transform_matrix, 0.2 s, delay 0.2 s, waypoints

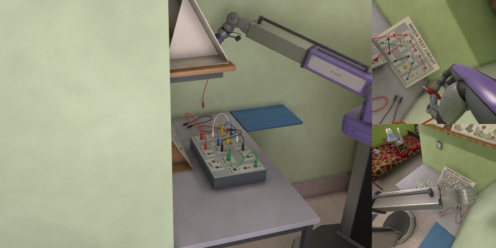R 369 -770 1215, -5 -26 -96, 98 -21 0, 0, tips 17 38 104, 20 56 103, 7 32 70, -8 29 64, -17 31 56. Base. Camera 1702 817 1928, -53 -71 -47, -80 60 0
matrix: 0.198 0.979 -0.054 0.369 0.944 -0.206 -0.259 -0.770 -0.264 0.001 -0.964 1.215; gripper: 0.000; thumb: 0.017 0.038 0.104; index: 0.020 0.056 0.103; middle: 0.007 0.032 0.070; ring: -0.008 0.029 0.064; little: -0.017 0.031 0.056
base: 0.000 0.000 0.000

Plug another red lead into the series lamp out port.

matrix: 0.197 0.979 -0.056 0.366 0.944 -0.205 -0.260 -0.774 -0.266 -0.001 -0.964 1.229; thumb: 0.021 0.055 0.091; index: 0.022 0.041 0.092; middle: 0.007 0.032 0.071; ring: -0.008 0.029 0.063; little: -0.016 0.031 0.056
